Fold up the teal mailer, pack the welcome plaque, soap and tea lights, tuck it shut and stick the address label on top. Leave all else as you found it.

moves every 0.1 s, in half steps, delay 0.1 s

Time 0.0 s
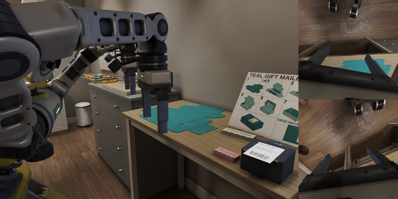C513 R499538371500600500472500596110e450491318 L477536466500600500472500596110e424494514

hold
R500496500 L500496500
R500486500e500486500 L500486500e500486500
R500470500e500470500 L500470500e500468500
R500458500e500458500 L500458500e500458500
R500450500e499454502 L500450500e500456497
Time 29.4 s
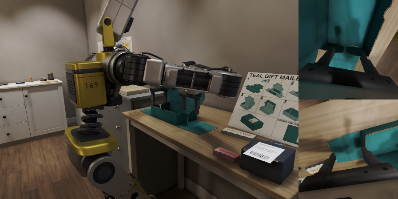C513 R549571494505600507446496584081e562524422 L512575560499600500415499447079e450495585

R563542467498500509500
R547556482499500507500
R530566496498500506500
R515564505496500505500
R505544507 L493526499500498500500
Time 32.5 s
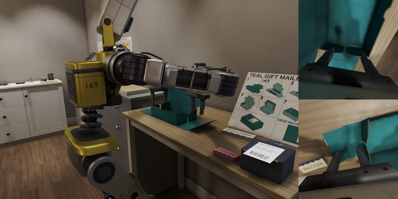C513 R558573498498600504444495583041e562524424 L512575560500600499415499447082e450494585

R557510433
R555518439500500500495
R539540457
R522560477
R509572492
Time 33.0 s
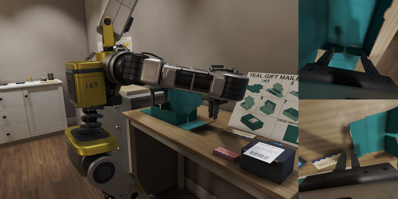C513 R572576482497600505444494583015e561524408 L512575560500600500415499447082e450494585

R502570501
R489534519
R479494537
R472474545503500503500 L494530500501498498500
R471472546506500505500
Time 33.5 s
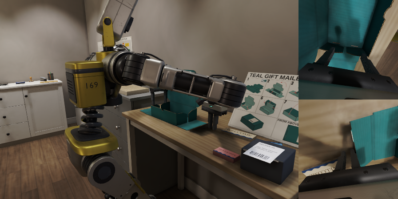C513 R571588483497600505444494583015e560529411 L512575560500600500415499447082e450494585

R466478552510498506500
R467482551515500505509
R475474539523500498500
R481466531528498489518
R484466528529498485500
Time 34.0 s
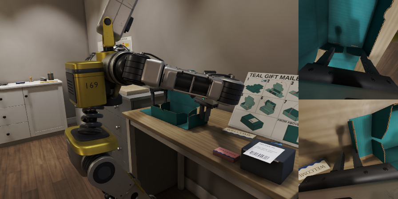C513 R563580495495598517444483581024e561529414 L512575560500600500415500447082e450494585

R484468531528498482512
R483474535528496482500
R482480537527496481513
R479490543524496478500
R475498547522496477506
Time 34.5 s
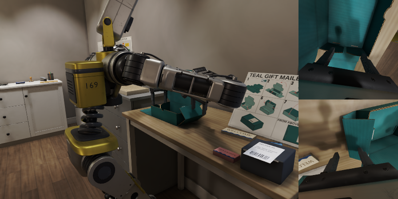C513 R559572503509591540439473575059e560529409 L512575560500600500415500447082e450494585

R473506550517496486500
R472514548511498493485
R475516539503500497500
R479516527495504496492
R480518520488508492500
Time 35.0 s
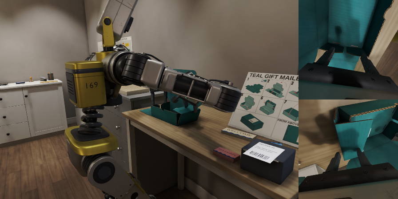C513 R552572515521581555434470569050e559534416 L512575560500600500415500447082e450494585

R484524515482510490494
R491532508478514486500
R497534500476516485500
R500522500484510491500
R502510501
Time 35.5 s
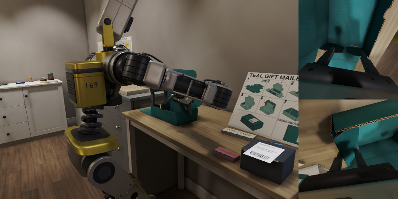C513 R548579518535585539440489579036e558536431 L512575560500600500415500447082e450494585

hold
hold
R504516495491506495487
R507528492487510491490
R502534494490506494490
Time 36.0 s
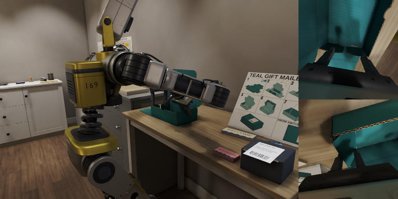C513 R548580518539586533442495581024e557536434 L512575560500600500415500447082e450494585

R508536491494502498483
R505536494
R501542498497500503500
R501540498
R501538498497500503497
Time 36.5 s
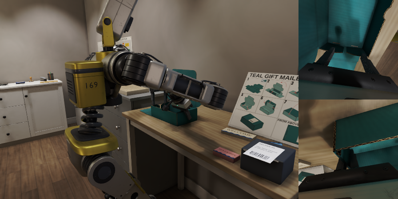C513 R549586516543586529444500583011e556538435 L512575560500600500415500447082e450494585

R501538496
R501544496
R501550496
R500556494
R501552496
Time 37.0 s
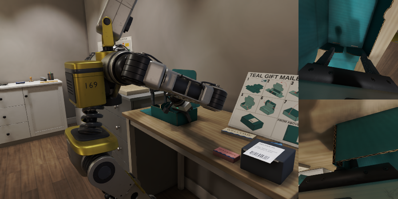C513 R549590516542586528444500583010e556539435 L512575560500600500415500447082e450494585

hold
hold
hold
hold
R503538497503500497497 L493512502503498500514
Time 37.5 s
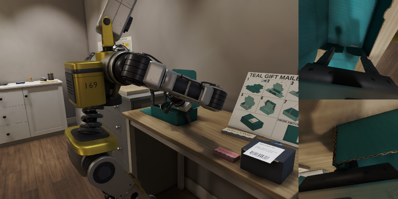C513 R549590516540587528444500583010e556539435 L512575560500600500415500447082e450495585

R503526500503500497495 L490494502502496501528
R503514500 L490476502501496498500
R503504503e496508499 L495464503500498497497
R510500503 L498474509501514498500
R517500504503498497500 L497492516501530498494
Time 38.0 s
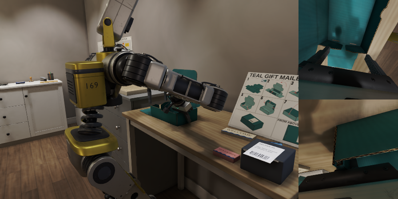C513 R549590516540588527444500583009e556540435 L510571560500600500417500445110e446493586

R521502503 L496500520501538498500
R520502501501498498500 L496502520501538498497
R520502501501498498500 L497502519501538498500
R520502501501496498500 L497502519501538498497
R518502500 L496502520500538500500
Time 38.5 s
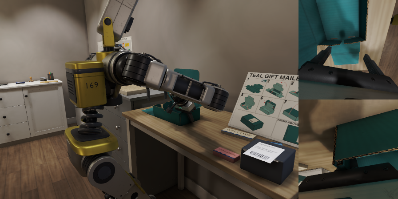C513 R553590517540587529442499582009e556539433 L509569565501600501403502475101e443494587

R517502502501498498500 L496502520500538500497
R517504502501498498500 L496502517500538497500e489500501
R517504502501496498500 L496500517500538497500
R517504502 L497500519501540498500
R520502501501498498500 L497502519501540498495
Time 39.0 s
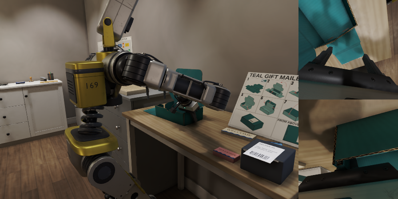C513 R558590517539587530440499580009e557538431 L508569570503600500401503511095e439494587

R520502501501496498500 L496502520501538498500
R520502501 L496502520501538498497
R519502503501498498500 L496502517501538498500
R517504502501498498500 L496504517500538500497
R510508501 L496506520500538500500
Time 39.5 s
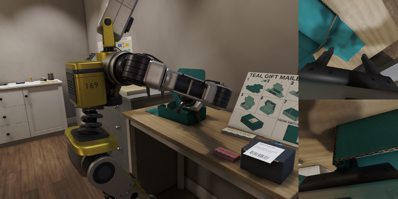C513 R562590517539587531438499579009e558537430 L507569575505600500410504543087e436496588

R503512500 L499510520500538497497
R503518500 L499518520500538497500
R501520498 L499530520500536500500e502508501
R501522498 L501548517499526502500e513510500
L504564514499514502500
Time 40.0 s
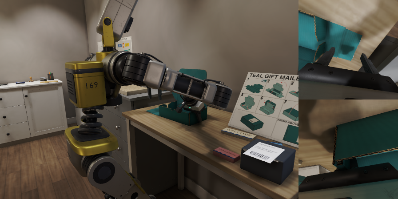C513 R564590517537588530438499578009e558536430 L506573581505600498433505574081e434499589

L505572510497504503500
L506568508
L503544505
hold
L502502501500500500500
